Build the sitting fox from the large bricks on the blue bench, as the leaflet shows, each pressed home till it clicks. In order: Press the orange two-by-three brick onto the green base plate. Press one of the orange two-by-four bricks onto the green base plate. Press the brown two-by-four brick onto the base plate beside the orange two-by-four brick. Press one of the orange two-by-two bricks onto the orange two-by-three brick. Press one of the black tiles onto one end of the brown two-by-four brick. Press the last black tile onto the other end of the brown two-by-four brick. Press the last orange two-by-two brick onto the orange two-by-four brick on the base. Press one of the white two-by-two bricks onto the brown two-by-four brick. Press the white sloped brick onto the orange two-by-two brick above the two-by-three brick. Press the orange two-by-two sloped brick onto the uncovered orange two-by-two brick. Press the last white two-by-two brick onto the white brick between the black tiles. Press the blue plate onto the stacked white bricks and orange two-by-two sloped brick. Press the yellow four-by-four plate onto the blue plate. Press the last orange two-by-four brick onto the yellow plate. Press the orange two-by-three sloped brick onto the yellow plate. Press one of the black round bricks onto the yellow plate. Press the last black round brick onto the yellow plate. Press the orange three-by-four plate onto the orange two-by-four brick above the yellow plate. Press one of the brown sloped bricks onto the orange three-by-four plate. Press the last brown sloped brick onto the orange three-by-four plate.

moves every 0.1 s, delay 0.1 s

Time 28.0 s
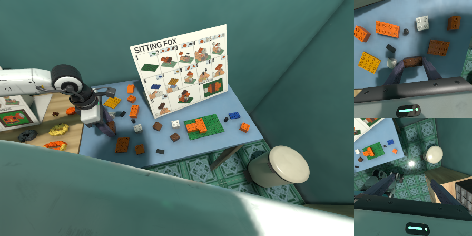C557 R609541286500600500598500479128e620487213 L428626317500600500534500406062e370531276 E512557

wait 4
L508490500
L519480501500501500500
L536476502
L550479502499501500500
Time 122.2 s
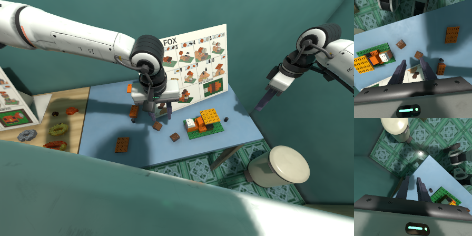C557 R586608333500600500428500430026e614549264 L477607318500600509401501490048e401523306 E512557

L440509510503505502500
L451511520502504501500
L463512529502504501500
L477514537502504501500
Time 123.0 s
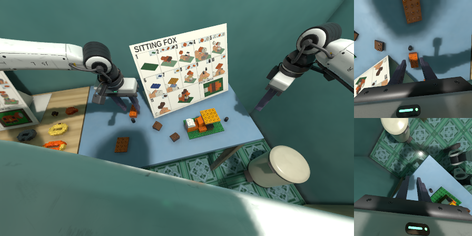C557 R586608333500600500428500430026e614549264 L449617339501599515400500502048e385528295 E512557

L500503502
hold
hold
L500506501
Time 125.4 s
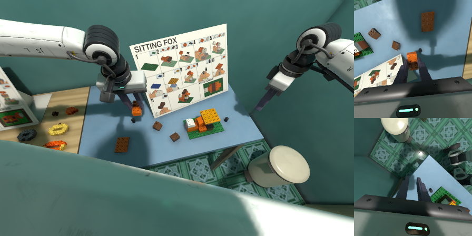C557 R586608333500600500428500430026e614549264 L467600324497599516401500485030e396520303 E512557

L559491484500492500500e557487529
L561495492500493499500e561494525
L562498497e561499519
L562501501e559501513
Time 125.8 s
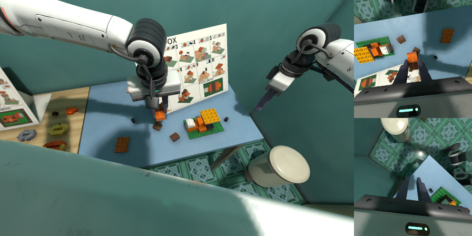C557 R586608333500600500428500430026e614549264 L489598319495599515403499475030e423516314 E512557

L562503502e559504508
L561503504500500499500e557505503
L554504504e550506499
L545506504e542506496
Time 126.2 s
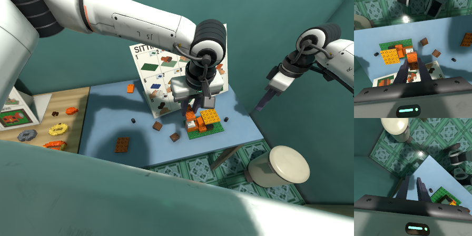C557 R586608333500600500428500430026e614549264 L516599320495599514403499474030e449518315 E512557

L532507504e528506496
L520508503e516509498
L510506502e507505499
hold
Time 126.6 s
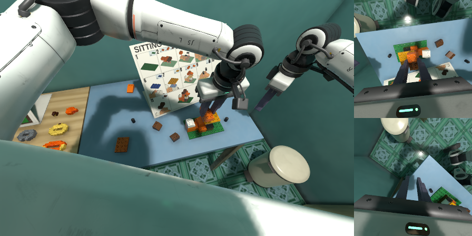C557 R586608333500600500428500430026e614549264 L529601320495599515403499475030e458520314 E512557

hold
hold
hold
L499503502
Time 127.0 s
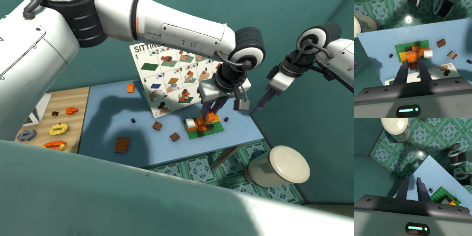C557 R586608333500600500428500430026e614549264 L529601321496599515403500475030e458520314 E512557

L498506502
L498507502
L499507501
L500507500
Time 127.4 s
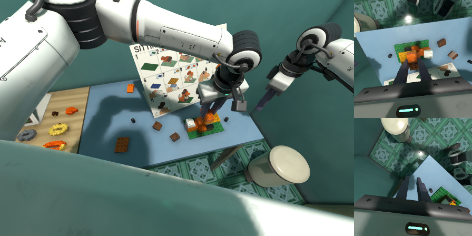C557 R586608333500600500428500430026e614549264 L528604321496599515403500475030e458521314 E512557

L500508499
L500511499
L500513500
L500516500
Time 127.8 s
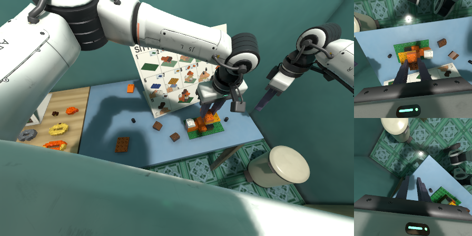C557 R586608333500600500428500430026e615549265 L529604322496599515403500475030e458522315 E512557

L500519499
hold
L500519499
hold
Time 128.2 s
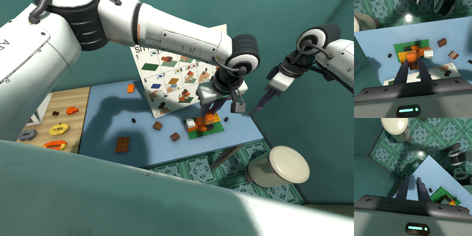C557 R586608334500600500428500430026e615549265 L529604322496599517403500475030e459522315 E512557

hold
L500508499
L500498499
L500494499
L500493500
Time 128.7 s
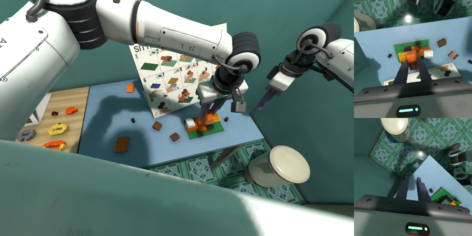C557 R586608333500600500428500430026e614549264 L528603321496599515403500475030e458521314 E512557

L500496500
hold
hold
hold
L500502500
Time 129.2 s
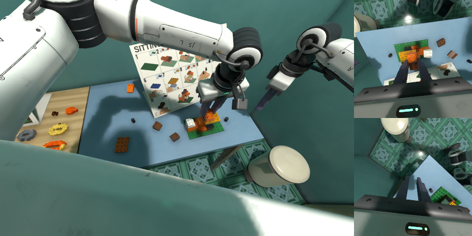C557 R586608333500600500428500430026e614549264 L528602321496599515403500475030e458521314 E512557

L501504499
L500506499
L500507500
L500507500
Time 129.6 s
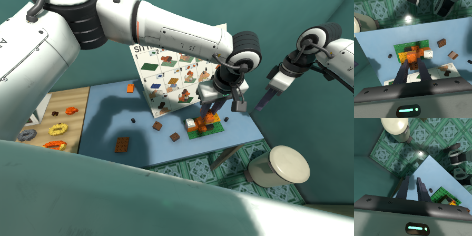C557 R586608333500600500428500430026e614549264 L528604321496599515403500475030e458522314 E512557

L500508500
L500511500
L500514500
L500517500
